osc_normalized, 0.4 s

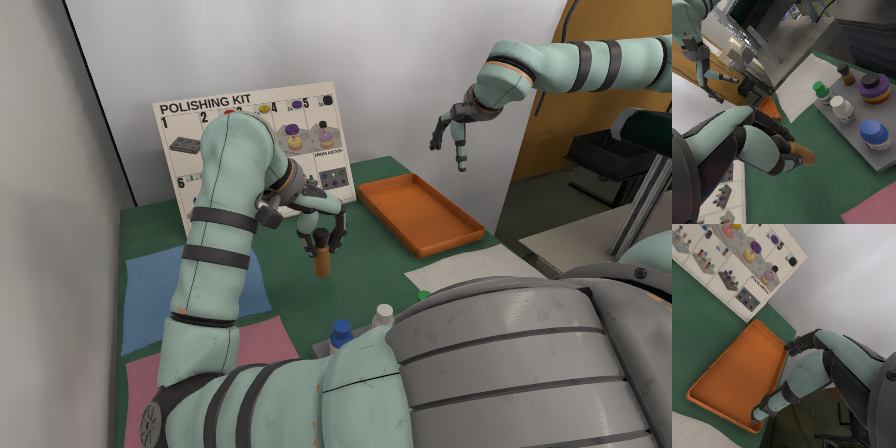R 576 -61 210, 0 0 -100, 100 0 0, 81, tips 13 -10 103, 18 89 104, 3 90 105. L 424 232 172, 2 1 -100, -19 98 0, 16, tips 14 -23 104, 18 -51 106, 3 -52 105. Base. Camera -11 349 532, 78 -25 -58, -30 -95 0

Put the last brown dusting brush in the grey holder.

[0.000, 0.000, 0.000, 0.000, 0.000, 0.000, -1.00, 0.000, 0.000, 0.000, 0.000, 0.000, 0.000, 0.000, 0.000, 0.000, -0.444, -0.022, 0.017, 0.000, 0.000, -0.420, 0.96, 0.000, 0.000, 0.000, 0.000, 0.006, -0.002, 0.000, 0.000, 0.000, 0.000, 0.000, 0.000]
